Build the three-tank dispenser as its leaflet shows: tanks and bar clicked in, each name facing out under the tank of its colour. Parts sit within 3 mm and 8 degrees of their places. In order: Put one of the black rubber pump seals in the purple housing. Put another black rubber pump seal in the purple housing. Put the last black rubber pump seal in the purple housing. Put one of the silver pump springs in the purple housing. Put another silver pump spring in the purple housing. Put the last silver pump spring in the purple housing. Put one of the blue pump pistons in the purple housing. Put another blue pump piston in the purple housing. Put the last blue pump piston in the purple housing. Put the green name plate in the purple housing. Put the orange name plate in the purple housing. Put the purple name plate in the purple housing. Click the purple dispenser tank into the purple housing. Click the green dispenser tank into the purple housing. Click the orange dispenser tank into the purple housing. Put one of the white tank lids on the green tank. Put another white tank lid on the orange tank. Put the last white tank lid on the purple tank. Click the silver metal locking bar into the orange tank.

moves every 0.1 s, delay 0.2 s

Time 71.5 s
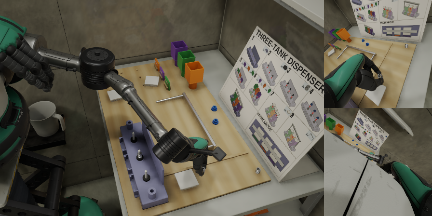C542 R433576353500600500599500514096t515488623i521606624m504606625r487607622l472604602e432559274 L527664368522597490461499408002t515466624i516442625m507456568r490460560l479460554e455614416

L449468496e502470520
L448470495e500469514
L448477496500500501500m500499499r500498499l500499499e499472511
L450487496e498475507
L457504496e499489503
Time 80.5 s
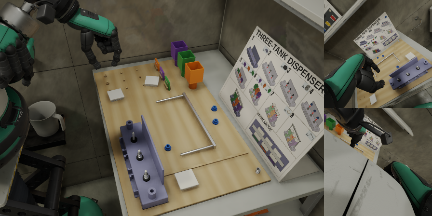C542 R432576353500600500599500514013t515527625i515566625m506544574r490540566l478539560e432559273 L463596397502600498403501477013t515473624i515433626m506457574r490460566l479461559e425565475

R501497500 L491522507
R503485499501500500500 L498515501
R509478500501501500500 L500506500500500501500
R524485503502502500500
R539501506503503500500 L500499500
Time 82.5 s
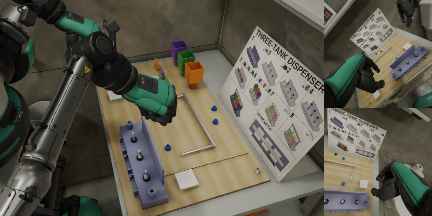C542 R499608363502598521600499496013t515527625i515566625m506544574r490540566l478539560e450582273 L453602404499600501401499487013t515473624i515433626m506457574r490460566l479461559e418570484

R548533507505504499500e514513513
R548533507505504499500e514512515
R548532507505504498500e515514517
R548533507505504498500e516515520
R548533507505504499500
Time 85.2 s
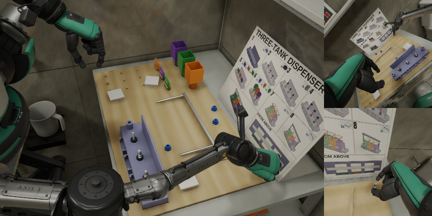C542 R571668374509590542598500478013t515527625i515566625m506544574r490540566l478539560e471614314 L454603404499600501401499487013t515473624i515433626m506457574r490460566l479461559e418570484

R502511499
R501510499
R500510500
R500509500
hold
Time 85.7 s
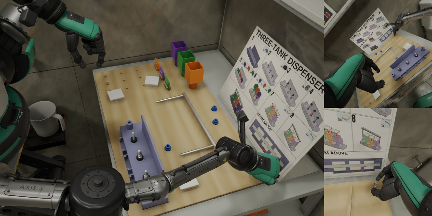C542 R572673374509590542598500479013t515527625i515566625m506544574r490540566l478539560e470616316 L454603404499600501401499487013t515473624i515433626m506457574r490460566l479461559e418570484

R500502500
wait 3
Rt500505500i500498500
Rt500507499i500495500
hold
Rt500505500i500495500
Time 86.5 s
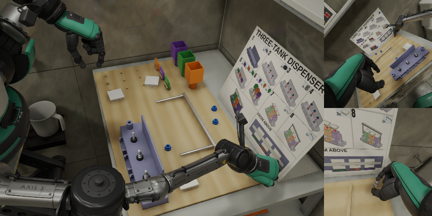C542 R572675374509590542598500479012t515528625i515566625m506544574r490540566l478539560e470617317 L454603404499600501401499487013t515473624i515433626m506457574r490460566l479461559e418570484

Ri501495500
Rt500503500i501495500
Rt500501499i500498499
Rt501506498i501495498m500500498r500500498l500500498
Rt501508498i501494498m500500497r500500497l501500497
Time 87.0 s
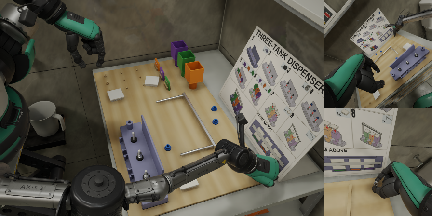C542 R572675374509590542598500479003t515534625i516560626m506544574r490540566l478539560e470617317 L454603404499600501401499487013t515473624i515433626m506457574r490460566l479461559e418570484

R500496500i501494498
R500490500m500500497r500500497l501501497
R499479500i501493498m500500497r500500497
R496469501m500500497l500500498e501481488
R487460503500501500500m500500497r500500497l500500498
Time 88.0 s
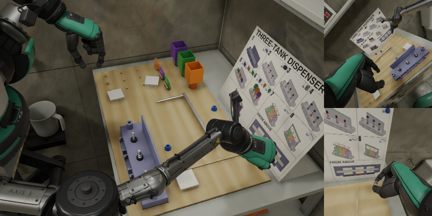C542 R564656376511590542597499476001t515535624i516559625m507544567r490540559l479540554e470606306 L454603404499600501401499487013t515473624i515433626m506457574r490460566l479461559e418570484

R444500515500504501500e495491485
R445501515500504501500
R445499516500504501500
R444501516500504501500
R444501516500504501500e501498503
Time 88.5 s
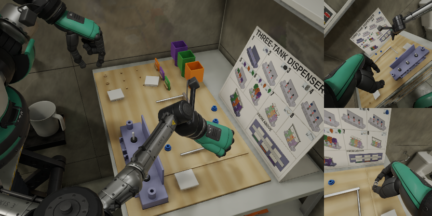C542 R537653383514590541595499469002t515535624i516559625m507545564r490542558l478541552e467601295 L454603404499600501401499487013t515473624i515433626m506457574r490460566l479461559e418570484

R445501516500504501500e502496506
R445500516500504501500e503496509
R445500516500504501500e505498515
R444500516500504501500e506499519
R445501516500504501500e507501523
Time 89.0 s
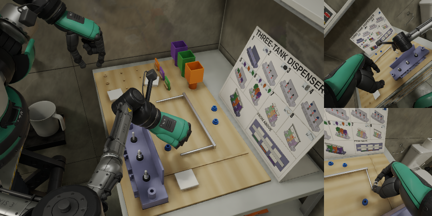C542 R510653390517590540592500462002t515535624i516559625m507545564r490542558l478541552e467600296 L454603404499600501401499487013t515473624i515433626m506457574r490460566l479461559e418570484

R446499516500504500500e506500529
R447503515499503501500e506502532
R454509513499502502500t494497501r500501499
R466516509499501502500t491494502
R479517506
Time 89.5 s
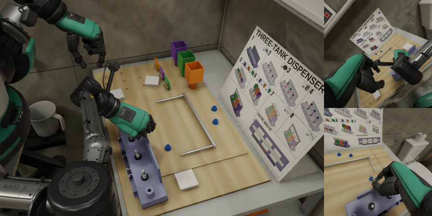C542 R485652397521590539589499455000t525548620i515567627m507545564r490542558l478541552e470599308 L454603404499600501401499487013t515473624i515433626m506457574r490460566l479461559e418570484

Rt484489505i502487497
R491517502
hold
Rt486487506
hold
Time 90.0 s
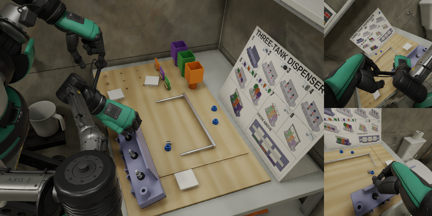C542 R478652399522589540588500453000t530556616i516557625m506545564r490543557l478541552e471600312 L454603404499600501401499487013t515473624i515433626m506457574r490460566l479461559e418570484

R494515502
R497513503
R500511503
R501508504
R502506503
R503505503i501495499
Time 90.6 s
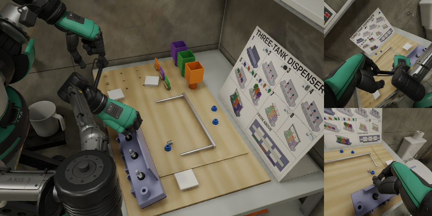C542 R479652400521590539588500453000t529557616i516556625m507545564r490543557l478541552e471600312 L454603404499600501401499487013t515473624i515433626m506457574r490460566l479461559e418570484

R503505503
R504505504t489489505
R504504504t489490505i501496499
R504504503i501496498
R501503502i501496498
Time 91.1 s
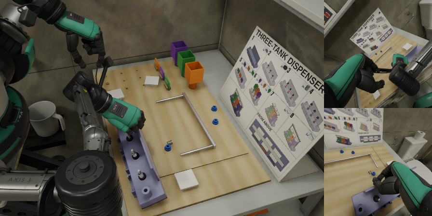C542 R482652401520590539589501454000t527554618i516553625m507545564r490543557l478541552e471600313 L454603404499600501401499487013t515473624i515433626m506457574r490460566l479461559e418570484

Rt490492503
Rt489490505i500499501m500499510r500498509l501498508
R499499500500500500500
hold
Rt490490503
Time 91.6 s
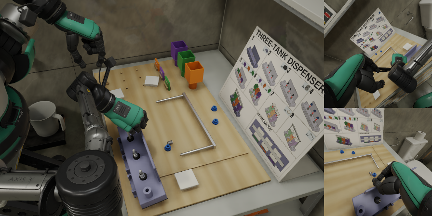C542 R483653401520590539589500454000t526552619i516553625m507544566r490542559l479541553e471601313 L454603404499600501401499487013t515473624i515433626m506457574r490460566l479461559e418570484

Rt491495501i501493498m500500499r500500498l500500498
Rm500500497r500500497
R500502501t491492502i500496499
R502503502m500500497r500500497l501500497
R504504502t492492502i500497500m500500497
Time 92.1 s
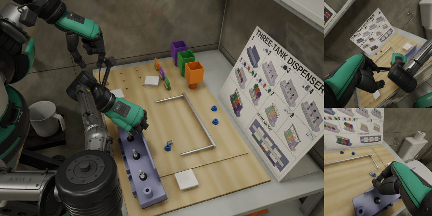C542 R484652401520590539588500453000t525550620i516553626m507544572r490541564l479539558e471600313 L454603404499600501401499487013t515473624i515433626m506457574r490460566l479461559e418570484

R505505502r500501498l500501498
R505505502t492493502i499498500
R505505503r500501499
R505504503t492494501
R504504502i499498499
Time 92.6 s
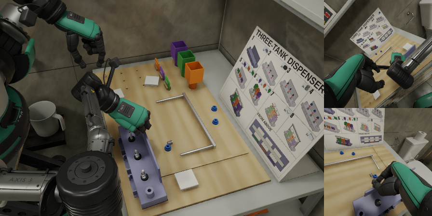C542 R487654402520590539588500453000t525548620i516553626m507544568r490541561l478540555e471601313 L454603404499600501401499487013t515473624i515433626m506457574r490460566l479461559e418570484

R504504502t493497501i500495499m500500498r500500499l500500499
R505505502m500500497r500501498l500501498
R505505502t493499502i500494498r500501498
R505504502t493500502r500501498l501501498
R505502502t492489504i500499500m500500508r500498507l501498506
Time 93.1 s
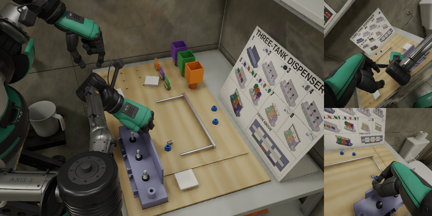C542 R489655403520590539589501453000t524546620i516552626m507544566r490542559l478541554e471602313 L453603404499600501401499487013t515473624i515433626m506457574r490460566l479461559e418570484

R505501502t492494503
R505500502i500499500
hold
Rt497501500
Rt498502500i500498499
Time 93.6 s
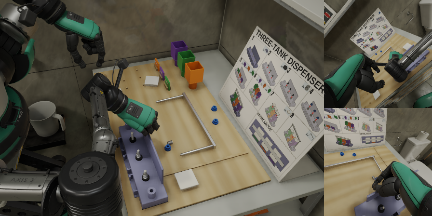C542 R492656404520590539589501454000t518540624i516553626m507544574r490540566l479539559e471603314 L454603404499600501401499487013t515473624i515433626m506457574r490460566l479461559e418570484

Rt498502500
R500500499t498502500 Lt500501500i500499500
R506494498t498501499i500495499 Lt500502500
R514487494499499500500t499502499i501493499m500500498r500500498l500501498e499490492
R522483480497499501500t499502499m500500497r500500497l500500497e497488480
R525485465495498502500m500500497r500500497e494489466
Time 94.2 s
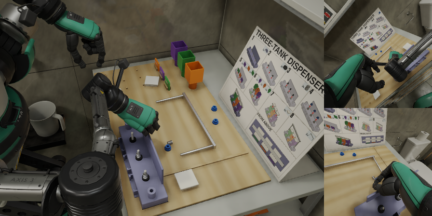C542 R492655404519590538589501454000t517541624i516553626m507544574r490540566l479539559e471603313 L454603404499600501401499487014t515474625i515432626m506457574r490460566l479461559e418570484

R525485454494498503500m500500497r500500497l500500498e490489458
R521484450494497503500r500501498l500501498e486488456
R511479450493497503500m500500498
R500475451493497503500r500501499 L500501500
R488472454493498503500 L505506501498504501500
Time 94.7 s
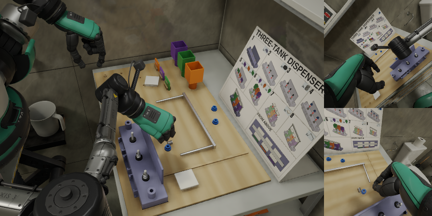C542 R503648387515594532590500457000t517539624i517551625m507544569r490540562l478539556e467597297 L454603404499600501401499487016t515475625i515432626m506456574r490460566l479461559e418570484

R480470458493498502500 L512513501496509502500
R473469462493498502500e477484468 L519522501495513504500
R469469464494498503500t499503498 L524527501494515504500
R468468464494498503500i500497499 L526529501493517504500
R468468464494497503500 L526529500492518504500
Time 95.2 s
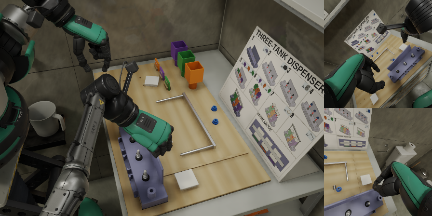C542 R497634364511597522592499461000t517539624i517551625m507544568r490541561l478540555e457591279 L458607404496600497400496498016t515475625i515432626m506456574r490460566l479461559e418576488

R468468464494497503500 L526529500492518505500
R468468464494498504500 L526529500492517505500
R468468464493498504500 L526529500492517504500
R468468465493498503500 L526530500492518504500
R469469465494498503500 L526530501492518504500e507516498
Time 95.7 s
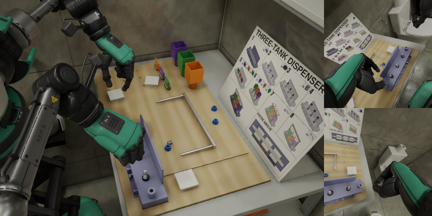C542 R481619345506599513594499465000t516539623i517550625m507544568r490541561l478540555e443587265 L470622404485598486405489528016t515475625i515432626m506456574r490460566l479461559e418590493

R470470466494498503500 L527530500492518505500e511516496
R474474471495498503500t499503499 L527530499492517505500
R480480478496499502500 L526530499492517505500
R489488487i500498500 L526529499492517504500
R496495495499500501500 L526529500492518504500
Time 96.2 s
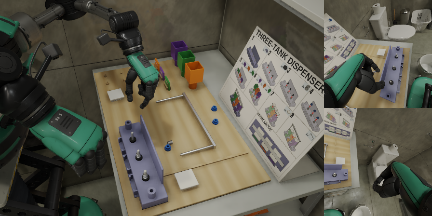C542 R466604328502600503595499469000t516539623i517550625m507544568r490541561l478540555e429588256 L483636403471594480419488557016t515475625i515432626m506456574r490460566l479461559e423600492

L526530499492518504500
R500500500499500501500 L526530499493517505500
R500500500 L526530499493517505500
L526529499492517505500
L525531499492517504500
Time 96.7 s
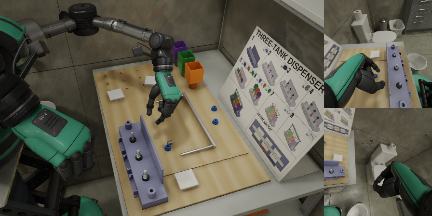C542 R463601325500600501595500469000t516539623i517551625m507544568r490541561l478540555e427588255 L495651403458588478440491580016t515475625i515432626m506456574r490460566l479461559e435611482

L523534498493516504500
L516533499495512503500
L508529499498506501500
L503518501500502500500e504503488
hold
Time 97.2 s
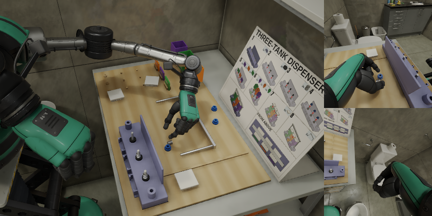C542 R463601325500600501595500469000t516539623i517551625m507544568r490541561l478540555e427588255 L506666402445581480465499594016t515475625i515432626m506456574r490460566l479461559e448621461

hold
hold
hold
L502504500500500499500
L503507500499500499500
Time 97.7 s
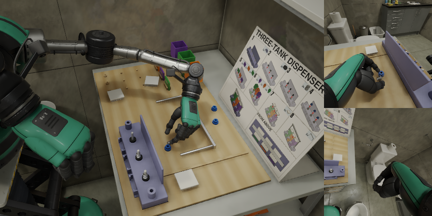C542 R463601325500600501595500469000t516539623i517551625m507544568r490541561l478540555e427588255 L507671402445581481466499594016t515475625i515432626m506456574r490460566l479461559e449622458

L502510499
L500510499
Rt500503499 L500510499
L500509500
hold
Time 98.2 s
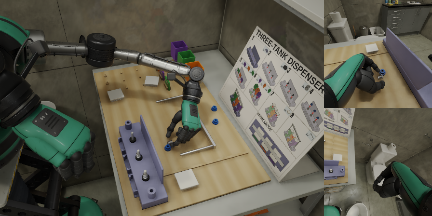C542 R463601325500600501595500469000t516539623i517551625m507544568r490541561l478540555e427588255 L508675402446582480466500594016t515475625i515432626m506456574r490460566l479461559e450623456

Ri500496499
hold
hold
hold
Lt500494500i501506500
hold
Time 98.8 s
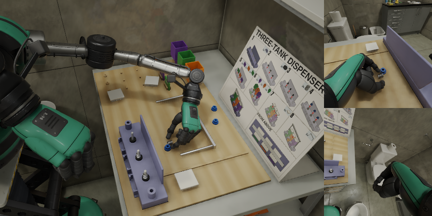C542 R463601325500600501595500469000t516539623i517551625m507544568r490541561l478540555e427588255 L508676402446582480466500594015t515475624i515432626m506456574r490460566l479461559e450624455

L499502500i501507500
Lt499494500i500507500
Lt499494500i500506500
Ri500497499 Lt499493499i500507499
Lt499492499i501507499
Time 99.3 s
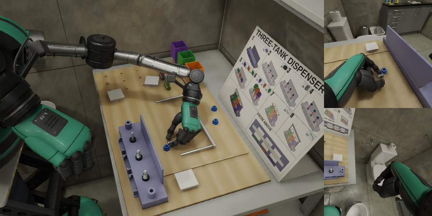C542 R463601325500600501595500469000t516539623i517551625m507544568r490541561l478540555e427588255 L508676403446582480466500594008t516471625i516439626m506456574r490460566l479461559e450624455

Lt499491499i501506500
Lt499493498i501504499m500500499
Lt499492497i501504498m500500497r500500498l500499498
Lr500500497
Lm500500497l501500498
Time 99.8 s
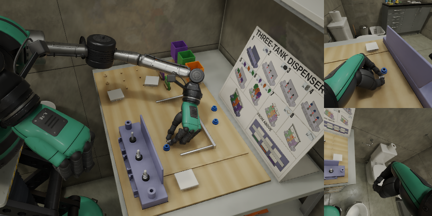C542 R463601325500600501595500469000t516539623i517551625m507544568r490541561l478540555e427588255 L508676403446582480466500594004t516469626i516445626m506456574r490460566l479461559e450624455

Lm500500497r500500497l500499498
hold
Ri500498499
L500500499m500500499r499499499l500500499
Rt499502499 L500494499
Ri500499500 L500486499500500499500
